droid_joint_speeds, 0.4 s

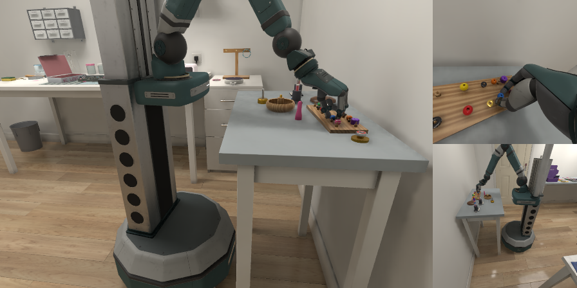R joints 14 26 121 -9 28, 593 -108 826, 20 24 -95, 80 -59 2, 3, tips 15 34 124, 16 60 125, 6 44 70. Torso joints 526. Base. Camera 477 -845 1033, -27 88 -39, 96 28 -3

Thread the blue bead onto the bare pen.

[-0.03, -0.26, 0.03, 0.23, -0.01, 1.00, 0.000, 0.000, 0.000, 0.000, 0.000, 0.000, 0.000, 0.000, -0.003, 0.000, 0.000, 0.000, 0.000]
